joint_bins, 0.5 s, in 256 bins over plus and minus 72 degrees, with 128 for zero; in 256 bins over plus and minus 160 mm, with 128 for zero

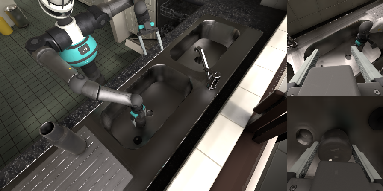R joints 81 3 -118 45 -75 64 -139, 507 -31 31, -1 0 -100, 0 -100 0, 80. L joints -20 91 34 133 83 -45 20, 424 211 368, 73 -42 -54, -50 -87 0, 80. Torso joints 222. Camera 824 -257 880, -41 37 -83, 74 67 -7

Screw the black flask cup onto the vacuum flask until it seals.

128 128 128 128 128 128 128 112 128 128 128 128 128 128 128 255 128
